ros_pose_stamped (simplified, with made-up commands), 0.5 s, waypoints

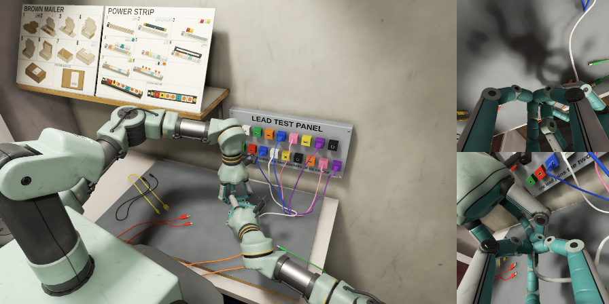R 529 67 119, 67 72 -20, 13 -37 -92, 3, tips 0 -9 132, 8 5 132, -8 5 132. L 542 79 112, -7 -7 -100, 28 -96 4, 0, tips 0 8 132, 7 -4 132, -7 -5 132. Base. Camera -53 -350 799, 66 50 -56, 57 -82 -6
right_pose: {position: {x: 0.5292, y: 0.0669, z: 0.1186}, orientation: {x: -0.758, y: 0.152, z: -0.331, w: 0.541}}
right_gripper: {position: 0.0026}
right_thumb: {thumb_x: 0.0000, thumb_y: -0.0091, thumb_z: 0.1316}
right_index: {index_x: 0.0082, index_y: 0.0045, index_z: 0.1324}
right_middle: {middle_x: -0.0082, middle_y: 0.0045, middle_z: 0.1319}
left_pose: {position: {x: 0.5421, y: 0.0795, z: 0.1121}, orientation: {x: 0.989, y: 0.139, z: -0.037, w: 0.028}}
left_gripper: {position: 0.0004}
left_thumb: {thumb_x: 0.0000, thumb_y: 0.0078, thumb_z: 0.1319}
left_index: {index_x: 0.0071, index_y: -0.0042, index_z: 0.1318}
left_middle: {middle_x: -0.0072, middle_y: -0.0046, middle_z: 0.1320}
base: {forward: 0.0000, left: 0.0000, turn_left: 0.000}

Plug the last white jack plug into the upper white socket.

right_pose: {position: {x: 0.5287, y: 0.0671, z: 0.1189}, orientation: {x: -0.758, y: 0.152, z: -0.330, w: 0.541}}
right_gripper: {position: 0.0000}
right_thumb: {thumb_x: 0.0000, thumb_y: 0.0001, thumb_z: 0.1255}
right_index: {index_x: -0.0058, index_y: -0.0033, index_z: 0.1203}
right_middle: {middle_x: 0.0048, middle_y: -0.0034, middle_z: 0.1209}
left_pose: {position: {x: 0.5424, y: 0.0796, z: 0.1117}, orientation: {x: 0.989, y: 0.139, z: -0.037, w: 0.028}}
left_gripper: {position: 0.0000}
left_thumb: {thumb_x: 0.0000, thumb_y: 0.0051, thumb_z: 0.1302}
left_index: {index_x: 0.0033, index_y: -0.0022, index_z: 0.1293}
left_middle: {middle_x: -0.0036, middle_y: -0.0024, middle_z: 0.1294}
base: {forward: 0.0002, left: 0.0001, turn_left: 0.000}
